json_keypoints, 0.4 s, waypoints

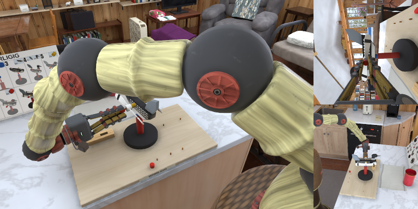R 622 116 198, 6 -100 0, 1 0 -100, 16. Base. Camera 31 328 692, 67 -43 -60, -55 -84 -2
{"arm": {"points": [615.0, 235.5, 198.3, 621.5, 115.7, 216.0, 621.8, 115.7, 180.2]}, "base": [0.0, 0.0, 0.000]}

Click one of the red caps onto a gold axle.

{"arm": {"points": [615.3, 227.3, 198.0, 621.8, 107.5, 207.8, 621.9, 107.5, 187.6]}, "base": [-0.1, 0.1, 0.000]}
